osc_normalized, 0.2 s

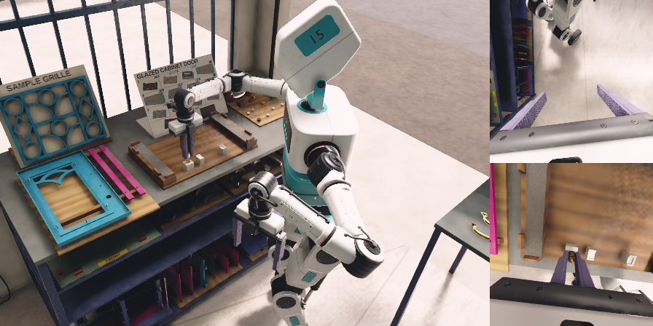R 513 -160 88, -1 0 -100, -78 -63 0, 17. L 260 421 168, 0 0 -100, -79 61 0, 128. Base. Camera 350 1222 1123, -4 -79 -61, -100 2 4

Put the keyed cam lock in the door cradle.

[0.001, 0.001, -0.024, 0.000, 0.000, 0.000, 1.00, 0.000, 0.000, 0.000, 0.000, 0.000, 0.000, -1.00, 0.000, 0.000, 0.000]
